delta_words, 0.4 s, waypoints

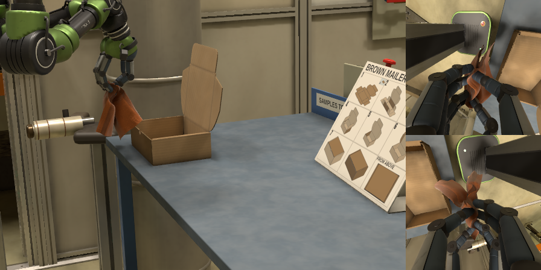R -265 326 1863, -28 96 7, -91 -24 -33, 0, tips 0 -7 142, 12 7 144, -12 8 145. L -285 334 1922, -22 94 -24, 90 29 32, 0, tips 0 6 142, 12 -8 144, -12 -7 145. Base. Camera 536, -1 25 97, 100 4 0

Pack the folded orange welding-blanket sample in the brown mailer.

R right 24 down 28 near 23 tipnear 3 tipleft 8t500514493i500488494m500486494 L right 30 down 26 near 14 tipnear 2 tipleft 6t500486492i500512495m500513494 B500500500
